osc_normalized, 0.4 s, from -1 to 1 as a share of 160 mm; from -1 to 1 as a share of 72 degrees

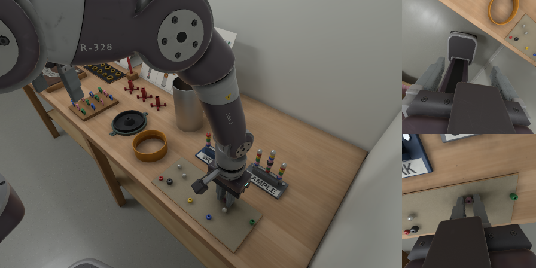R 385 -450 25, -1 0 -100, -34 -94 0, 20. L 347 -54 293, 0 0 -100, 0 -100 0, 94. Base. Camera 50 -518 592, 66 27 -70, 37 -93 -1

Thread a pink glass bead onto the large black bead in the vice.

[-0.004, 0.000, -0.030, 0.000, 0.000, 0.000, 0.58, 0.000, 0.000, 0.000, 0.000, 0.000, 0.000, -1.00, 0.000, 0.000, 0.000]
